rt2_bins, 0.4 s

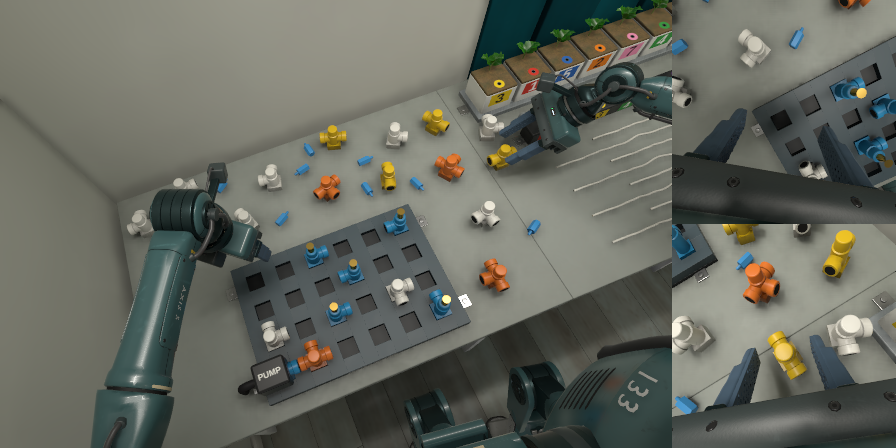R 580 -120 66, 15 60 -78, 97 -22 1, 56. L 468 429 138, 18 -11 -98, -54 -84 0, 79. Base. Camera 147 300 798, 44 -5 -90, -24 -97 -6

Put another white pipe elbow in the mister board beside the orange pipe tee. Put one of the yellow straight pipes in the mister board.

0 128 128 125 128 128 128 214 128 128 128 128 128 128 71 128 128 128
